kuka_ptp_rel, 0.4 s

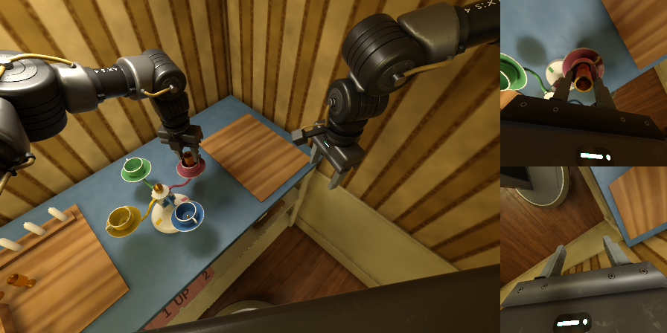R joints 113 35 -115 132 -69 6 -100, 411 -235 1080, 0 0 -100, 97 24 0, 70. L joints 91 6 -111 65 -71 9 -49, 605 106 967, 0 0 -100, -34 -94 0, 40. Torso joints 843. Base. Camera 123 -11 1530, 59 -9 -80, -16 -99 0

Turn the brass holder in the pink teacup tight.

R: PTP_REL {A1 -0.57, A2 -0.10, A3 -0.22, A4 -0.18, A5 0.13, A6 -0.63, A7 -0.13}
L: PTP_REL {A1 -0.42, A2 0.06, A3 -0.01, A4 0.01, A5 0.34, A6 -0.53, A7 47.98}
SET_torso({t1 4.0})
